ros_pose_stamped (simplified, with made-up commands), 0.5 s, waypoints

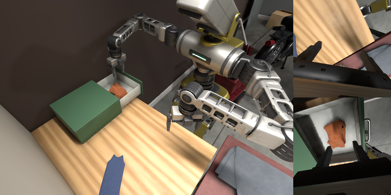R 322 -411 967, 4 1 -100, -99 -16 -4, 58. L 348 140 1002, 0 0 -100, -77 64 0, 110. Base. Camera 693 331 1576, -43 -54 -72, -77 64 -2
right_pose: {position: {x: 0.3224, y: -0.4111, z: 0.9672}, orientation: {x: -0.761, y: 0.649, z: -0.012, w: 0.016}}
right_gripper: {position: 0.0583}
left_pose: {position: {x: 0.3478, y: 0.1403, z: 1.0017}, orientation: {x: -0.422, y: 0.906, z: 0.001, w: 0.001}}
left_gripper: {position: 0.1100}
base: {forward: 0.0000, left: 0.0000, turn_left: 0.000}

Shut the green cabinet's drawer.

right_pose: {position: {x: 0.2089, y: -0.4294, z: 0.9463}, orientation: {x: -0.759, y: 0.643, z: -0.066, w: 0.077}}
right_gripper: {position: 0.0002}
left_pose: {position: {x: 0.3473, y: 0.1403, z: 1.0020}, orientation: {x: -0.422, y: 0.906, z: 0.001, w: 0.001}}
